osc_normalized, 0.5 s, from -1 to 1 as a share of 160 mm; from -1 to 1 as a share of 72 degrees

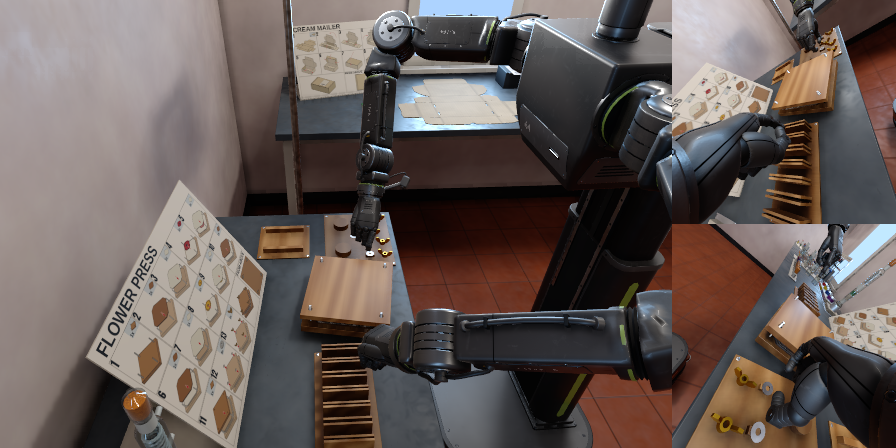R 422 -87 46, 0 0 -100, 29 96 0, 18, tips 13 18 91, 14 61 92, 5 37 63, -8 34 56, -18 33 50. L 455 310 123, 0 0 -100, -54 84 0, 0, tips 28 -66 79, 24 -93 101, 4 -33 54, -8 -32 50, -18 -31 46. Base. Camera 564 719 736, -6 -79 -61, -100 7 0

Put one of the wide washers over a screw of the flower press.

[0.000, 0.004, -0.199, 0.000, 0.000, 0.000, 0.71, 0.006, 0.031, 0.000, 0.006, -0.031, 0.002, 0.000, 0.000, 0.000, 0.000, 0.000, 0.000, 0.000, 0.000, 0.000, 0.000, 0.000, 0.000, 0.000, 0.000, 0.000, 1.00, 0.000, 0.000, 0.000, 0.000, 0.000, 0.000, 0.000, 0.000, 0.000, 0.000, 0.000, 0.000, 0.000, 0.000, 0.000, 0.000, 0.000, 0.000]
